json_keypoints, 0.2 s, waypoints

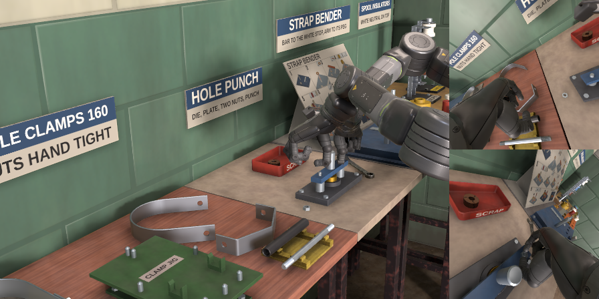R 518 -108 57, 0 -1 -100, 20 -98 1, 4, tips 18 33 106, 19 60 107, 6 45 63, -10 42 56, -22 41 51. L 535 190 152, 0 0 -100, -100 0 0, 14, tips 18 -26 106, 17 -67 107, 6 -44 75, -10 -40 66, -21 -39 60. Base. Camera 247 1334 606, 37 -87 -33, -92 -38 -4
{"right": {"points": [517.9, -107.7, 176.8, 515.5, -96.5, 56.8, 520.4, -120.3, 56.9], "thumb": [18.4, 33.2, 105.5], "index": [19.1, 60.4, 107.3], "middle": [6.2, 44.6, 63.1], "ring": [-10.3, 41.7, 56.4], "little": [-21.6, 40.9, 51.5]}, "left": {"points": [535.3, 190.3, 272.5, 518.2, 189.9, 152.4, 552.7, 189.8, 152.5], "thumb": [17.7, -26.0, 106.2], "index": [17.4, -67.4, 107.3], "middle": [6.1, -43.5, 74.5], "ring": [-9.8, -39.9, 65.6], "little": [-21.4, -39.3, 59.9]}, "base": [0.0, 0.0, 0.000]}

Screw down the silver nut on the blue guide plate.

{"right": {"points": [517.8, -107.2, 176.8, 516.6, -98.0, 56.7, 518.7, -117.9, 56.8], "thumb": [18.4, 35.2, 104.5], "index": [19.1, 57.4, 106.3], "middle": [6.2, 44.6, 63.0], "ring": [-10.5, 41.9, 56.0], "little": [-21.6, 41.9, 51.5]}, "left": {"points": [535.4, 190.5, 272.2, 518.3, 190.1, 152.2, 552.8, 190.0, 152.2], "thumb": [17.2, -26.0, 105.7], "index": [17.3, -67.5, 107.4], "middle": [6.0, -43.4, 74.2], "ring": [-9.9, -40.2, 65.4], "little": [-21.2, -39.3, 60.1]}}
